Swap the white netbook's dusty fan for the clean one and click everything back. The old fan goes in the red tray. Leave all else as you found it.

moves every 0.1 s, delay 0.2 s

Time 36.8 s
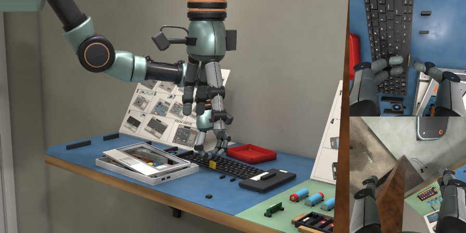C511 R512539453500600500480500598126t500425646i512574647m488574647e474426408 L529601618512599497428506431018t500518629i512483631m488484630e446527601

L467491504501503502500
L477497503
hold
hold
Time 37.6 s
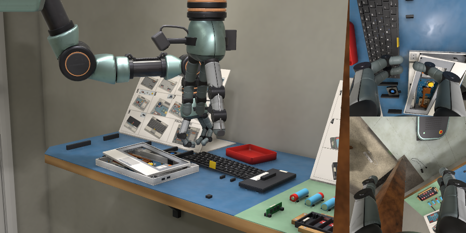C511 R512539453500600500480500598126t500425646i512574647m488574647e474426408 L518596619509600497426505433018t500518629i512483631m488484630e435531602

L464493503507502490500t500516501i500483501m500483502
L451492504508503488500t500518507i500481508m500481508
L447491505508504488500t500515509
L447495505506504494500i500491507m500491507
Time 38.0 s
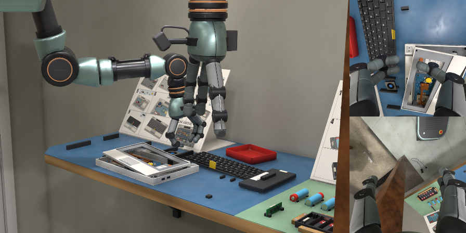C511 R512539453500600500480500598126t500425646i512574647m488574647e474426408 L506594620521598505426519436044t500531631i512470633m488470633e416536601

L452500505503504501500
L457506505500503509500
L459510505497503514500
L463513505496503515500
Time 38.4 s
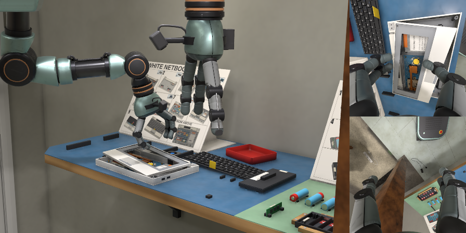C511 R511538453500600500480500598126t500425646i512574647m488574647e474426408 L485593621521597509422522441062t500540639i512461640m488461640e394534605

L464515504497503515500
L477516502498502510500
L488518501499501505500
L496512500
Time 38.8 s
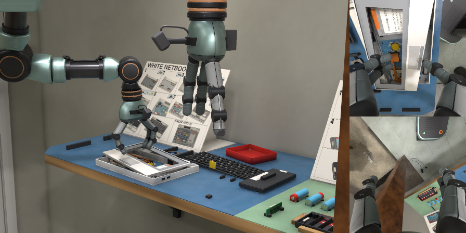C511 R511538453500600500480500598126t500425646i512574647m488574647e474426408 L470601623501600503417503444062t500540639i512461640m488461640e391532609

hold
hold
hold
hold
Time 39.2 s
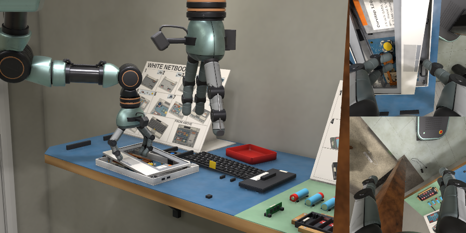C511 R512539453500600500480500598126t500425646i512574647m488574647e474426408 L470603623501600504417503444062t500540639i512461640m488461640e392533608

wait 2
L499505501
L498510502
L499512502
L499510501
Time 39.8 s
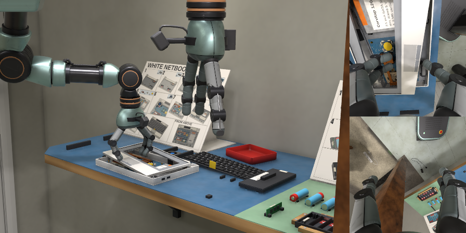C511 R511538453500600500480500598126t500425646i512574647m488574647e474426408 L470605623501600503417502444062t500540639i512461640m488461640e392533607

L499505500
hold
hold
hold
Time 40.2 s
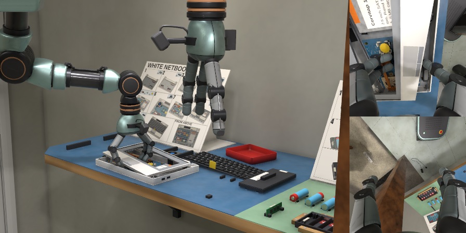C511 R511538453500600500480500598126t500425646i512574647m488574647e474426408 L470608623501600504417503444062t500540639i512461640m488461640e393533607

L499501500t500498497i500504494m500504494
L499502500t500491492i500511491m500511491
Lt500493496i500501500m500502500
Lt500495499i500501502m500501502
Lt500491500i500504503m500504503
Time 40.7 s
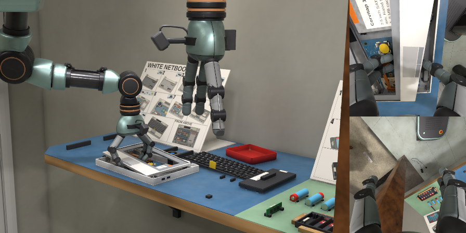C511 R511539453500600500480500598126t500425646i512574647m488574647e474426408 L470609623501600503417503444053t500537635i512466634m488467634e393533606

Li500508500m500508500
Lt500492498i500508498m500508498
hold
hold
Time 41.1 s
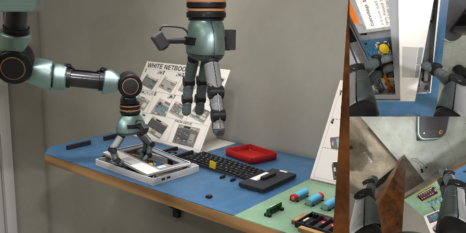C511 R511538453500600500480500598126t500425646i512574647m488574647e474426408 L470609623501600504417503444052t500535636i512466637m488466637e393533606

L499500500
L499498500
L498486501
L497475505501500499500
L493475515503499496500
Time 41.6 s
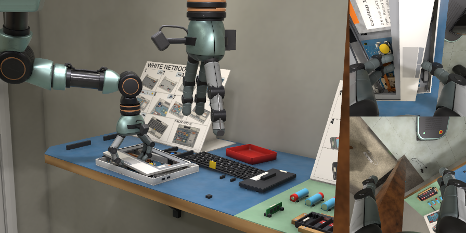C511 R512539453500600500480500598126t500425646i512574647m488574647e474426408 L470607623501600504417503444052t500535636i512466637m488466637e392533607

L487482526506498492500
L481489538509497489500
L477493547511496487500
L476495550510496487500
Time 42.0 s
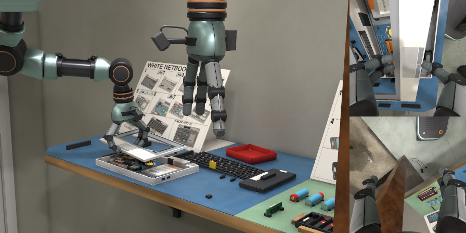C511 R512539453500600500480500598126t500425646i512574647m488574647e474426408 L465599634511599513420516443052t500535636i512466637m488466637e381525619

L476496551508496490500
L477499551502497497500
L479501550496497503500
L481502549491496509500
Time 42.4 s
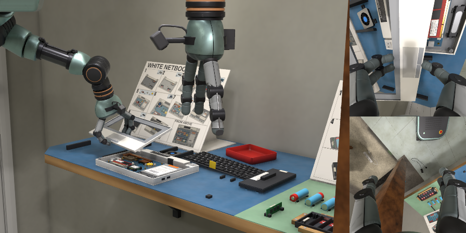C511 R511538453500600500480500598126t500425646i512574647m488574647e474426408 L454598656522595523426532441052t500535636i512466637m488466637e372505640

L481503548488496512500
L483503545488496512500
L484504540489497511500
L488511528492498508500
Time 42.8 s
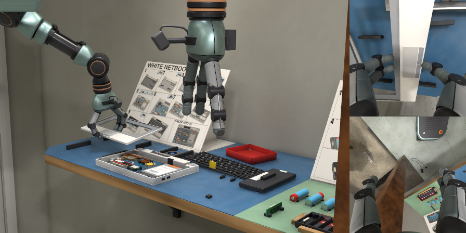C511 R512538453500600500480500598126t500425646i512574647m488574647e474426408 L446600677506599509427510433052t500535636i512466637m488466637e380496651

L492519515495499505500
L496522504
L499519500
L499510499
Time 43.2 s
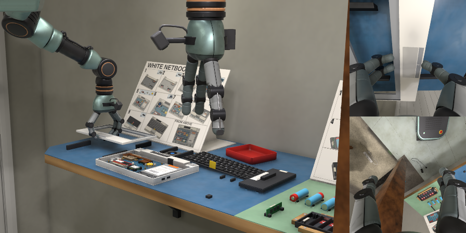C511 R511538454500600500480500598126t500425646i512574647m488574647e474426408 L442607685498600499428498431052t500535636i512466637m488466637e389506647

L499502499
hold
L499499499
hold
